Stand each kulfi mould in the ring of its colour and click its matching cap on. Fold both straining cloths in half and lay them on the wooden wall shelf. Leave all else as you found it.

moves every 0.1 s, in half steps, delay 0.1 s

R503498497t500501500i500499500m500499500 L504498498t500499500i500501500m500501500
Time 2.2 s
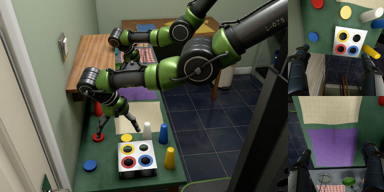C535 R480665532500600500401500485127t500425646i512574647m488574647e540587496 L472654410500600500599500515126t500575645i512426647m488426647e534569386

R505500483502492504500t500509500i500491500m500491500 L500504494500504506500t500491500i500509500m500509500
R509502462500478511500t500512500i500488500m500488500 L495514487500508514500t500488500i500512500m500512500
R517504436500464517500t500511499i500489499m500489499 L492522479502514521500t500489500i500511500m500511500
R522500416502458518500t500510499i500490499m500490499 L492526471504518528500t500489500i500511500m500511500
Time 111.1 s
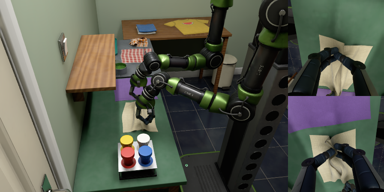C535 R490687508502600500600498501000t500490642i512503645m488503644e587640536 L498690464501600500401501485000t500504644i512497646m488497646e592640429

Lt500501500i500501500m500501500
L506500500i500501500m500501500
L517506500i500501499
L528514499t500499499
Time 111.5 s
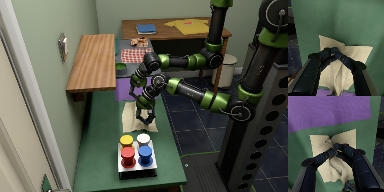C535 R490688508502600500600498501000t500490642i512503645m488503644e587640536 L499690464502600500401502485000t500505644i512497646m488497646e593640429

L538524498
L540530496t500498500
L532532498i500502499
L521528498
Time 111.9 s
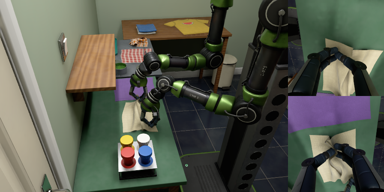C535 R490687508502600500600498501000t500490642i512503645m488503644e587640536 L505696464502600500401502485000t500505644i512497646m488497646e598640426

L511522500
L508516500
L511508503t500497499m500502499
L518508504t500490495i500508496m500508496
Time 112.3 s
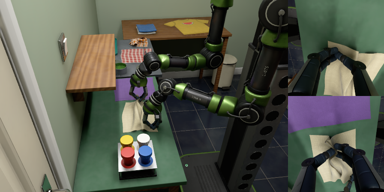C535 R490687508502600500600498501000t500490642i512503645m488503644e587640536 L506697464501600500401501485000t500505645i512497646m488497646e599640425

L527508506t500483490i500513493m500513493
L536508509t500481489i500514493m500514493
L541506512
L541506512t500483491
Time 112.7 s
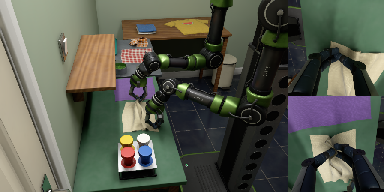C535 R490688508502600500600498501000t500490642i512503645m488503644e587640536 L510698465501600500401501485000t500503643i512500644m488500644e602640424

L540506510
L536504509m500511494
L527502506
L517498502
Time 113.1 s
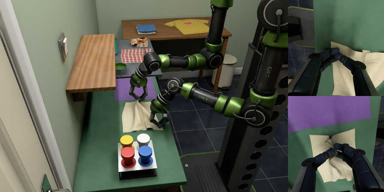C535 R490688508502600500600498501000t500490642i512503645m488503644e587640536 L516698467501600500401501485000t500503643i512500644m488500644e605640422

L507488501
L499478501
L486466503
L480466501
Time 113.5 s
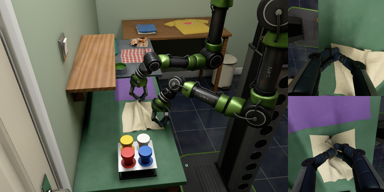C535 R490687508502600500600498501000t500490642i512503645m488503644e587640536 L515694467501600500401501485000t500502643i512499645m488499645e604640422

L484476502
hold
L500494500
hold
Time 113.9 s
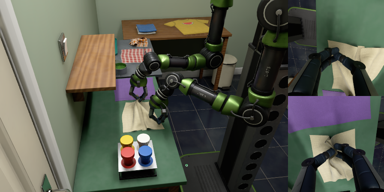C535 R490688508502600500600498501000t500490642i512503645m488503644e587640536 L514692467502600500401502485000t500502643i512499645m488499645e603640423

Lt500488493i500510495m500509495
L499498501t500491495i500506497m500506497
L487494502t500504499i500494500m500494500
L473488505t500519502i500477502m500477502
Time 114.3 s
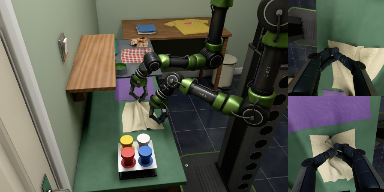C535 R490688508502600500600498501000t500490642i512503645m488503644e587640536 L513691467502600500401502485000t500503643i512497645m488497645e602640423

L459486505t500531502i500472502m500472502
L449486504t500528502
L445490503t500518501i500483500m500483500
L445494503
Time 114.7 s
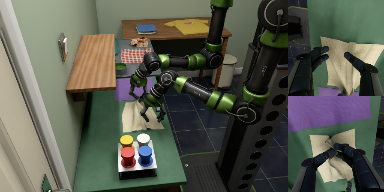C535 R490688508502600500600498501000t500490642i512503645m488503644e587640536 L505689468502600500401502485047t500534645i512470647m488470647e596640427

L451498506t500503500
L458500504
L470502502t500499500m500500499
L482506502t500499500m500501500
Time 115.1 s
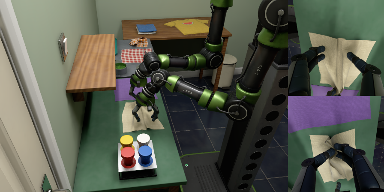C535 R490688508502600500600498501000t500490642i512503645m488503644e587640536 L496689469502600500401502485055t500536646i512465647m488465646e589640431

L492508500
L497510500i500501500
L500510500
L503510500
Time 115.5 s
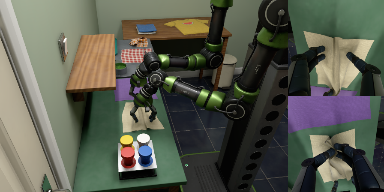C535 R490688508502600500600498501000t500490642i512503645m488503644e587640536 L495691469502600500401502485054t500536646i512465647m488465647e588640431

L503512500
L503512500
L501514499
L501514499
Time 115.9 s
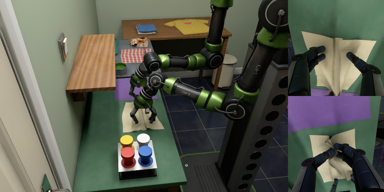C535 R490688508502600500600498501000t500490642i512503645m488503644e587640536 L496693469502600500401502485054t500536646i512465647m488465647e589640431

L501516499
L503520500
L503520500
L501518501
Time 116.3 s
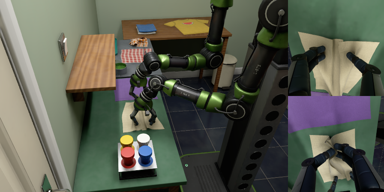C535 R490688508502600500600498501000t500490642i512503645m488503644e587640536 L496697469502600500401502485054t500536645i512465647m488465647e589640431

hold
L503508500t500501500
hold
hold
